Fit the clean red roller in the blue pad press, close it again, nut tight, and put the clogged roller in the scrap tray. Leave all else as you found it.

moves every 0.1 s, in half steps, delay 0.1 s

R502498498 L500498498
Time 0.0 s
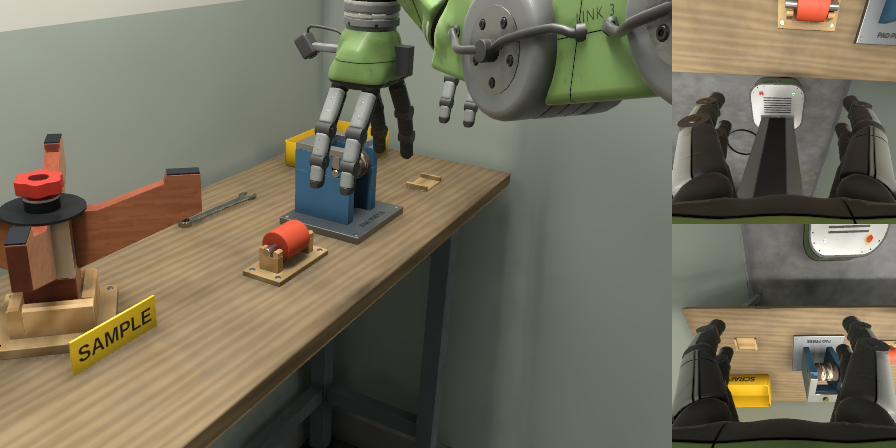C523 R556563518500600500450500413126t518426647i518574647m482574647r482426647e592521453 L512562448500600500550500587126t518574647i518426647m482426647r482574647e540518378

R497498494
R489498489
R474498480
R459498469
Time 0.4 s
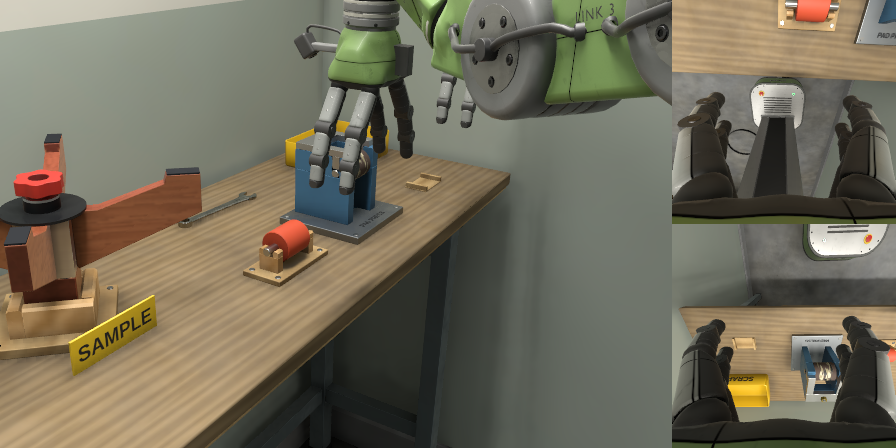C523 R553563516500600500450500413126t518426647i518574647m482574647r482426647e591521452 L512562448500600500550500587126t518574647i518426647m482426647r482574647e540518378

R444500459500502500500
R431500450
R423500444500502502500
R421500443500502502500 L502500498
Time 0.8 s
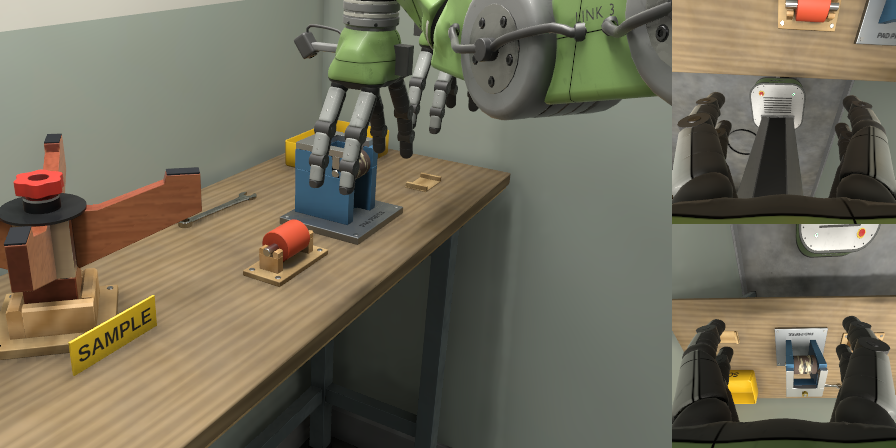C523 R539563506500600500449500414126t518426647i518574647m482574647r482426647e589523452 L512562448500600500550500587126t518574647i518426647m482426647r482574647e540518378

R429498448
R442498455
R459498467498502502500
R474500478e490498501
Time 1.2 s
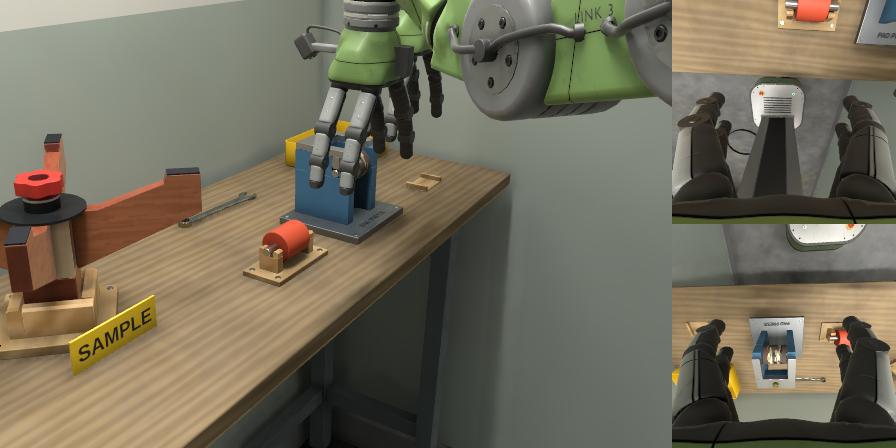C523 R526563497501600500448500415126t518426647i518574647m482574647r482426647e584524452 L512563448500600500550500587126t518574647i518426647m482426647r482574647e540518378

R487498489e496496500
R497498494e498498500
Re500500500
hold
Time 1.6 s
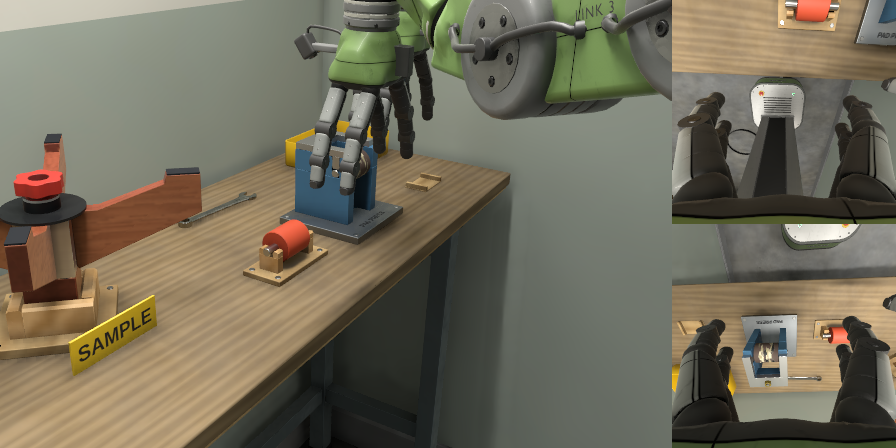C523 R524563495500600500448500415126t518426647i518574647m482574647r482426647e584523452 L512562448500600500550500587126t518574647i518426647m482426647r482574647e540518378

hold
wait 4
B500499500
B501494500
R502498498 B504484500
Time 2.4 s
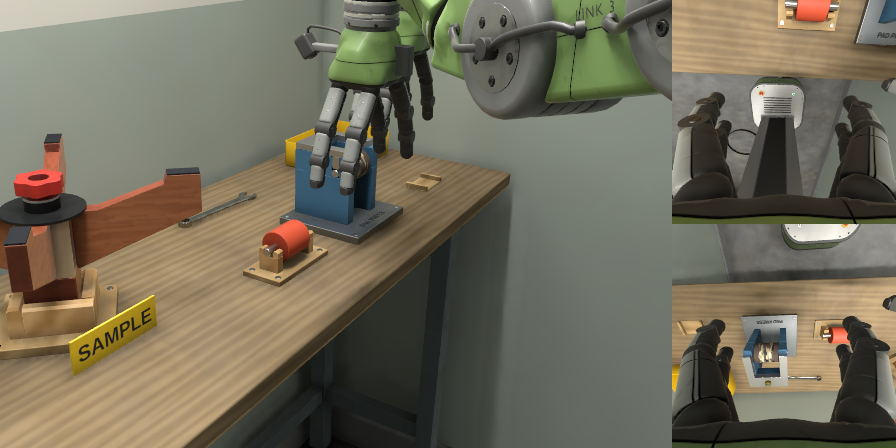C523 R524563496500600500448500415126t518426647i518574647m482574647r482426647e584523453 L512562448500600500550500587126t518574647i518426647m482426647r482574647e540518379

B506473500
B508464500
B510456500
B512449500
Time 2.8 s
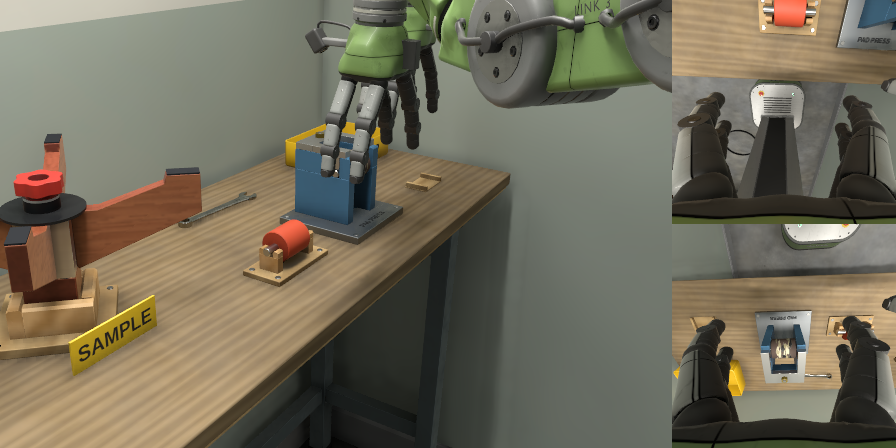C523 R528563510500600500448500415126t518426647i518574647m482574647r482426647e588523468 L517562463500600500550500587126t518574647i518426647m482426647r482574647e544518394

R502500502500500500500 B513445500
B513443500
B513443500
L502498496 B512445499
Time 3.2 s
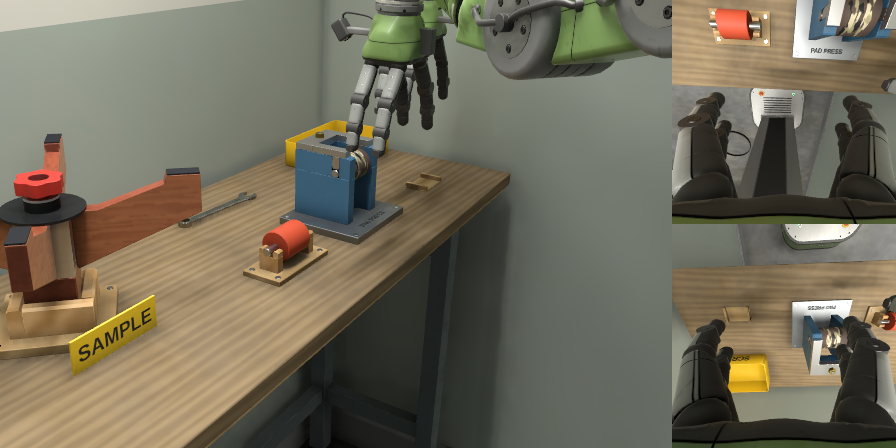C523 R536563535500600500448500415126t518426647i518574647m482574647r482426647e596523492 L524563487500600500550500587126t518574647i518426647m482426647r482574647e552518417

B512449499
B510455500
B509462500
B507470500
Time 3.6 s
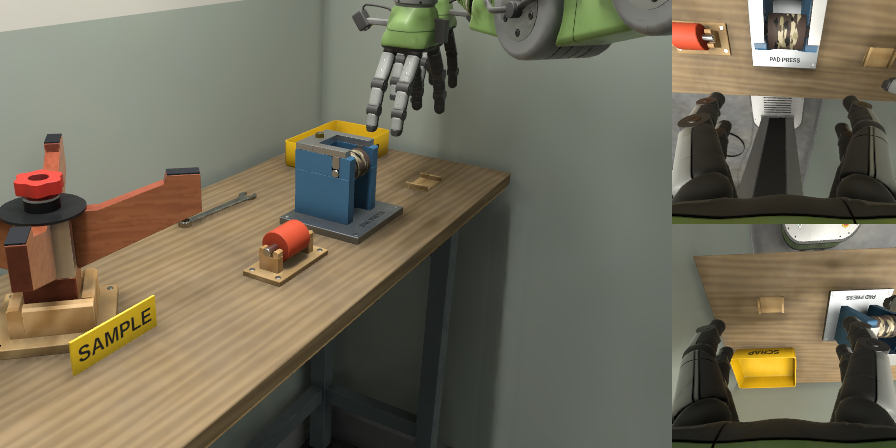C523 R542563555500600499448499415126t518426647i518574647m482574647r482426647e602523511 L531563508500600500550500587126t518574647i518426647m482426647r482574647e558518437

B504480500
R499496492 B501491500
hold
hold
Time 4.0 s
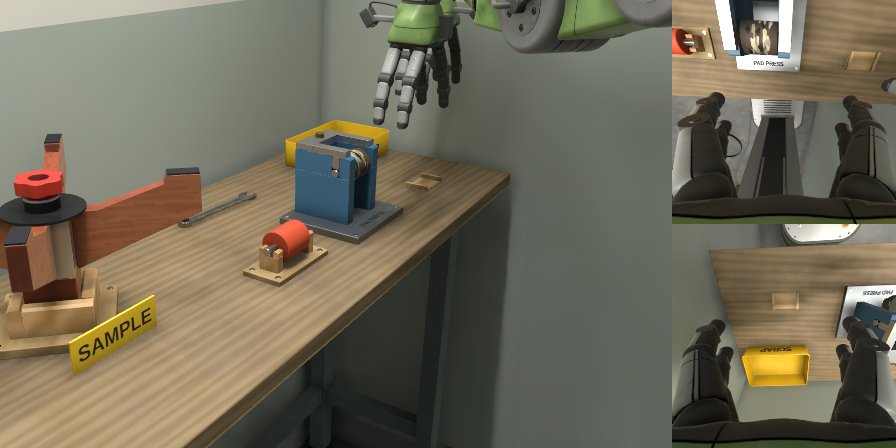C523 R544563560500600500448500415126t518426647i518574647m482574647r482426647e604523516 L532562513500600500550500587126t518574647i518426647m482426647r482574647e560518442

hold
hold
hold
hold
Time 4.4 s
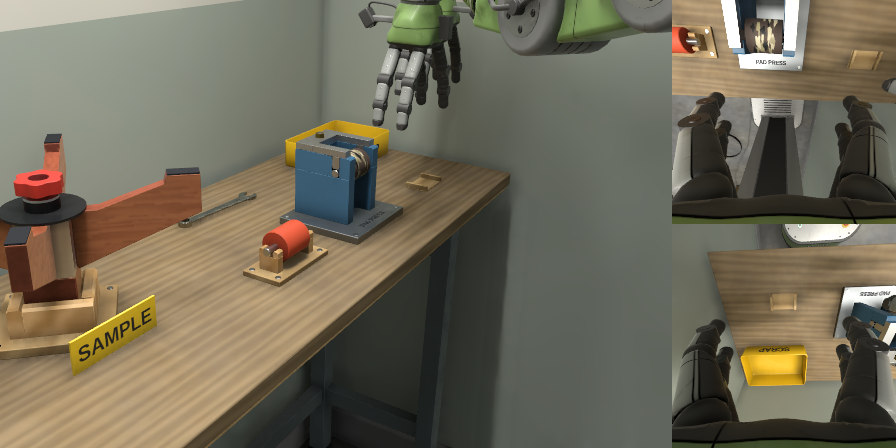C523 R544563559500600500448500415126t518426647i518574647m482574647r482426647e604523517 L532562512500600500550500587126t518574647i518426647m482426647r482574647e560518442

hold
hold
hold
hold
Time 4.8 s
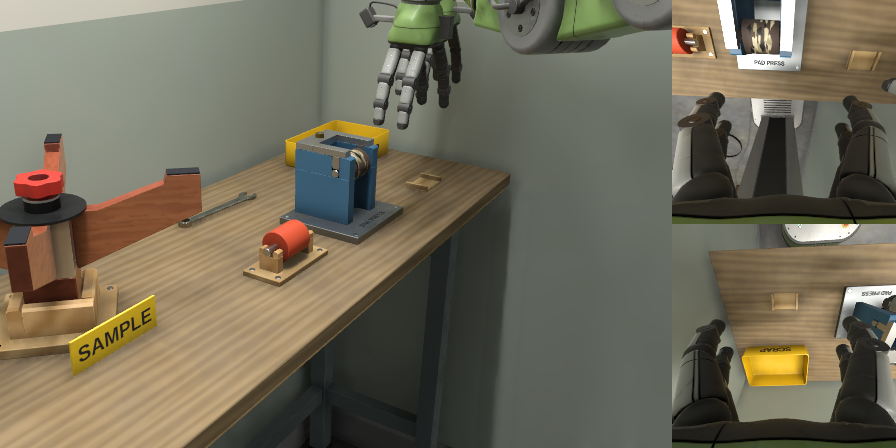C523 R544563560500600500448500415126t518426647i518574647m482574647r482426647e604523517 L532562512500600500550500587126t518574647i518426647m482426647r482574647e560518442

hold
hold
hold
hold
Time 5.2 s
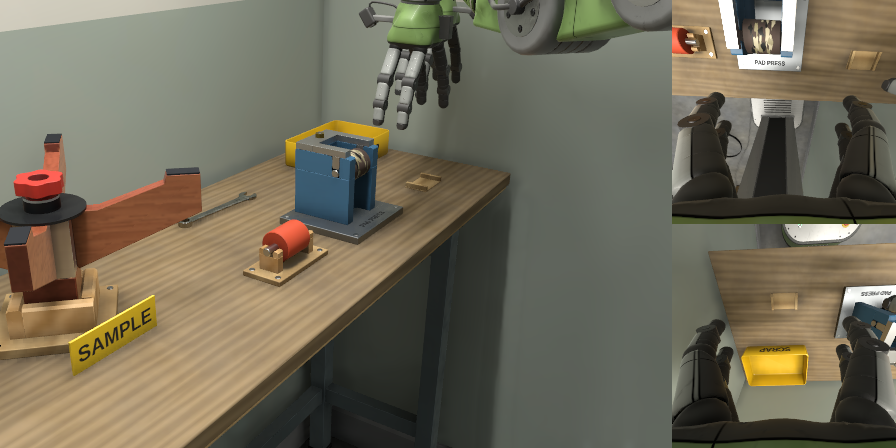C523 R544563560500600500448500415126t518426647i518574647m482574647r482426647e604523517 L532562512500600500550500587126t518574647i518426647m482426647r482574647e560518442

hold
hold
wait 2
L492500501t500498500i500502500m500502500r500498500
L478500504t500493500i500507500m500507500r500493500
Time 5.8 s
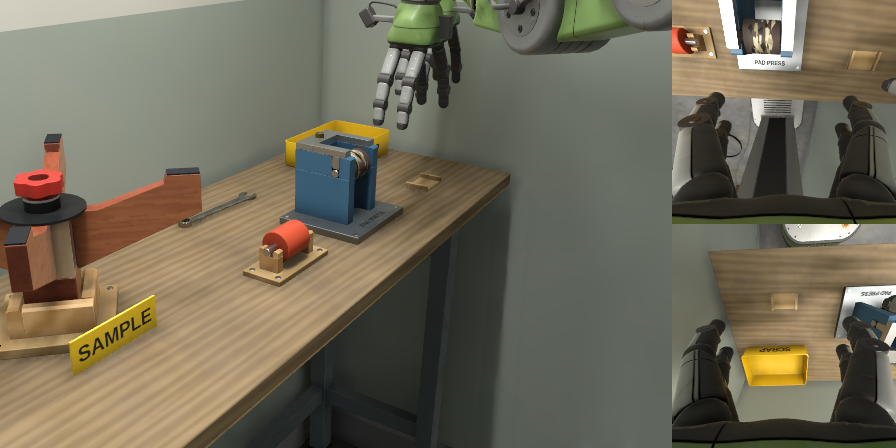C523 R544563559500600500448500415126t518426647i518574647m482574647r482426647e604523517 L531562512500600500550500587126t518574647i518426647m482426647r482574647e559518443

L459502510t500488500i500512500m500512500r500488500
L439504515500502500500t500489500i500511500m500511500r500489500
L420502521t500491500i500511500m500511500r500489500
L408504522500502500500t500494500i500511500m500511500r500489500
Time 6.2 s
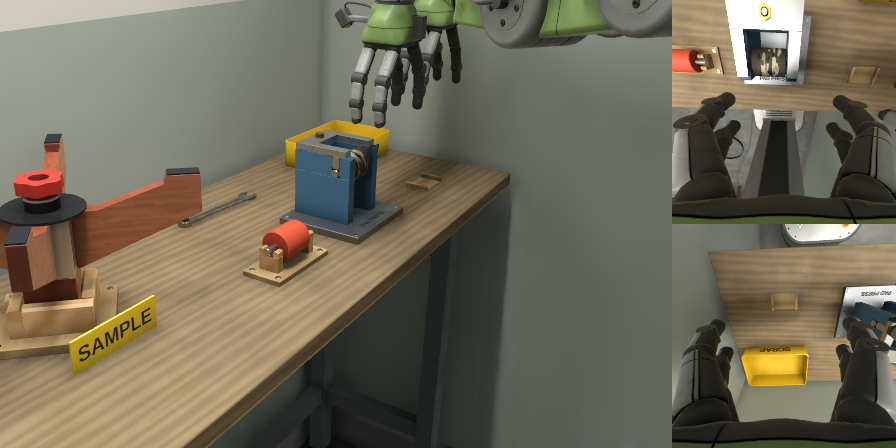C523 R544563559500600500448500415126t518426647i518574647m482574647r482426647e604523517 L519563516500600499551500586104t518560647i518440647m482440647r482560647e553516449

L415504519t500495500i500511500m500511500r500489500
L429502516502502502500t500495500i500511500m500511500r500489500
L451500510t500494500i500511497m500511497r500489497
L472498504t500492499i500511492m500511492r500489492
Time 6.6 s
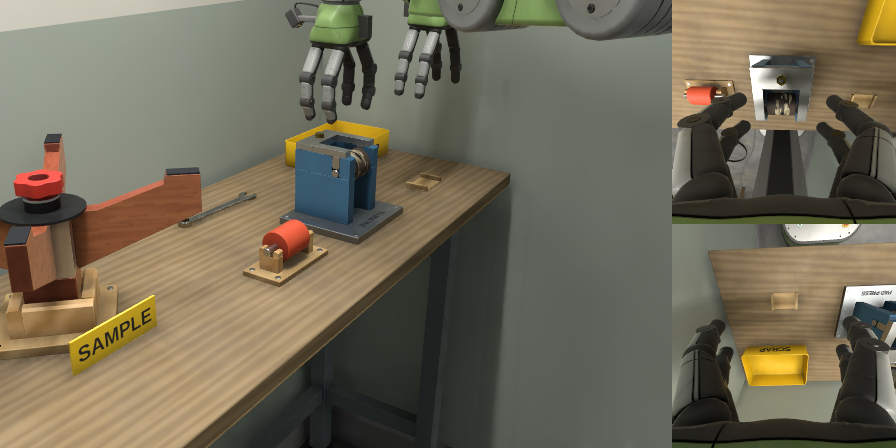C523 R544563560500600500448500415126t518426647i518574647m482574647r482426647e604523516 L503564520501600499552500585083t518553647i518454646m482454646r482546646e545514457

L490498501t500491500i500512487m500512487r500488487
Lt500491497i500512487m500512487r500488487
Lt500491493i500511491m500511491r500489491
Lt500491490i500511496m500511496r500489496
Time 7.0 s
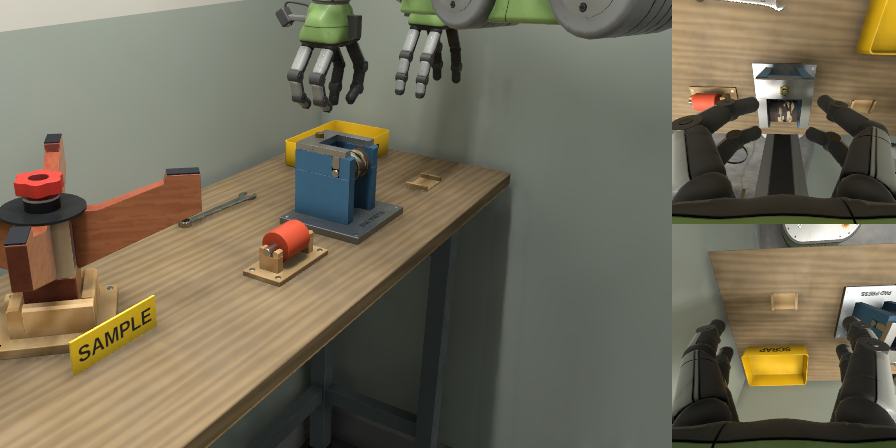C523 R544563559500600500448500415126t518426647i518574647m482574647r482426647e604523516 L501564520500600500552500585055t518541644i518470632m482470632r482530632e544514457

Lt500489487i500509499m500509499r500491499
Lt500489491i500505500m500505500r500495500
L500498498t500491495i500504500m500504500r500496500
Lt500494499
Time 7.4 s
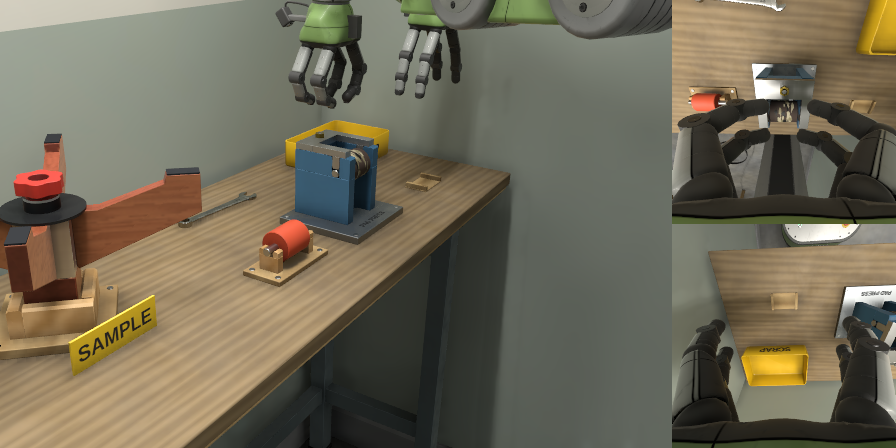C523 R544563560500600500448500415126t518426647i518574647m482574647r482426647e604523517 L501564520500600500552500585034t518528631i518478631m482478631r482522631e544514457

Lt500495500
Lt500494500
Lt500496499i500503499m500503499r500497499
Lt500494497i500508496m500508496r500492496
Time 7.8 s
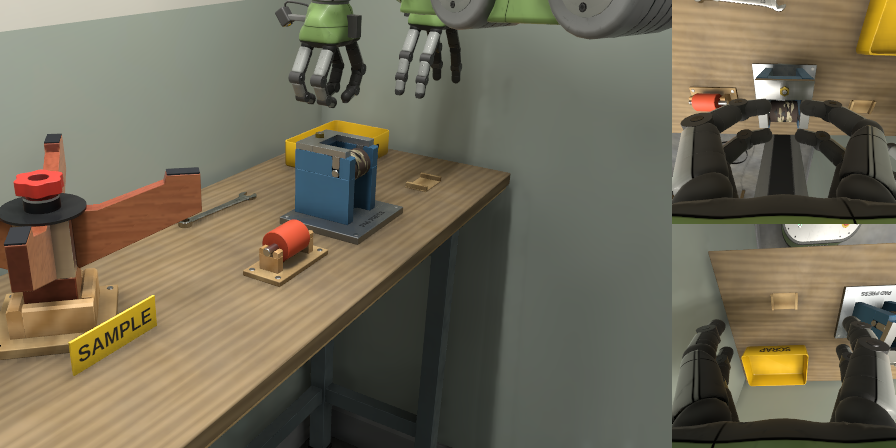C523 R544563560500600500448500415126t518426647i518574647m482574647r482426647e604523517 L501564520500600500552500585025t518521631i518480631m482480631r482520631e544514457

Lt500500499i500502499m500502499r500498499
L504498498t500500501i500498501m500498501r500502501
Lt500501501
hold
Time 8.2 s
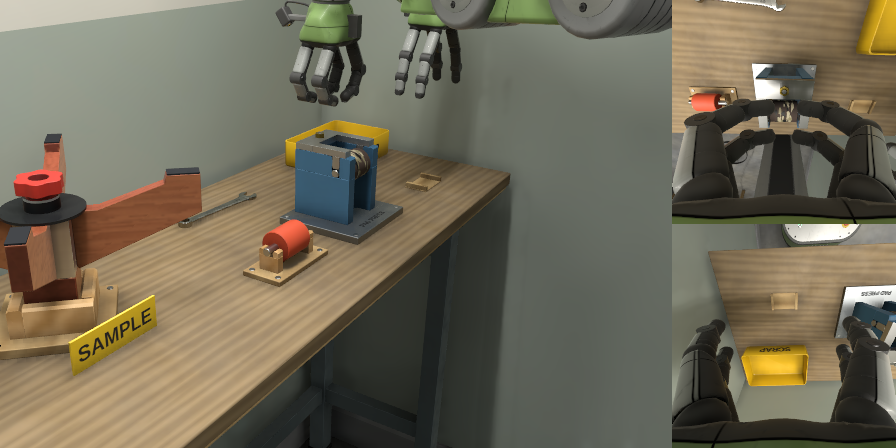C523 R544563560500600500448500415126t518426647i518574647m482574647r482426647e604523517 L501564520500600500552500585023t518520631i518481630m482481630r482519630e544514457

hold
L502508496t500499500i500501500m500501500r500499500
L504518496i500501500m500501500r500499500
L506534495500498500500
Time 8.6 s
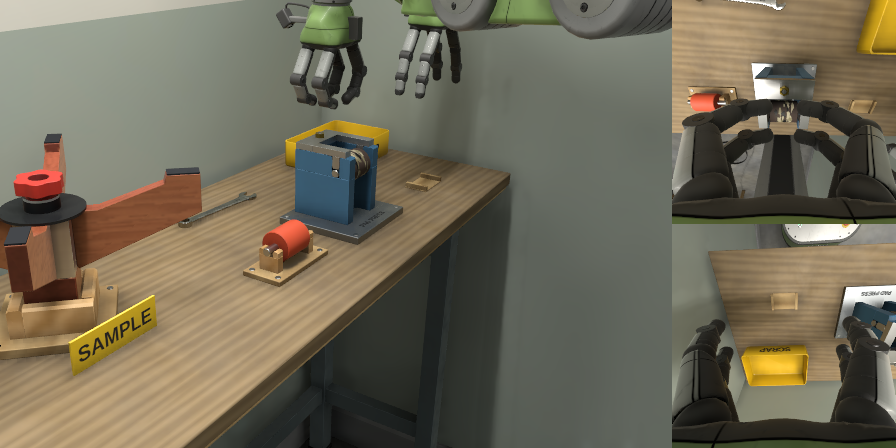C523 R544563560500600500448500415126t518426647i518574647m482574647r482426647e604523517 L502566520500600500552500586022t518519630i518481630m482481630r482519630e544515457

L506546495500496500500
L506544495
L504534498
L502526498
